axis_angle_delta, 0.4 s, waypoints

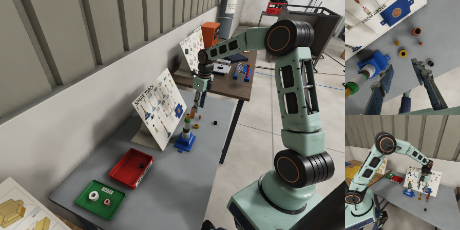R 559 -36 157, 1 0 -100, 39 -92 0, 50. Base. Camera -54 491 721, 68 -40 -62, -49 -87 3

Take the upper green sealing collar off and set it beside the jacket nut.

position: -2.8 4.9 7.1; rotation: 0.28 0.94 0.17 0.4
base: 0.0 0.0 0.0
